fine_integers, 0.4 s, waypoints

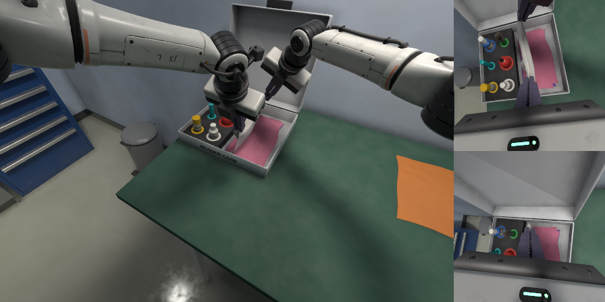R 755 -204 119, 53 10 -84, -53 -74 -42, 3. L 596 -83 120, 40 -18 -90, -58 -81 -10, 2. Base. Head -5 46. Camera 150 -7 483, 69 -6 -72, -9 -100 0
75456,-20354,11906,-26009,9551,-6896,272,59600,-8334,12022,28596,-9569,6994,236,0,0,0,-887,8022

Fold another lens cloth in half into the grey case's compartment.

73764,-22730,9242,-26254,9605,-6779,339,57798,-10754,9406,28721,-9692,7307,324,-1,1,3,-866,8018
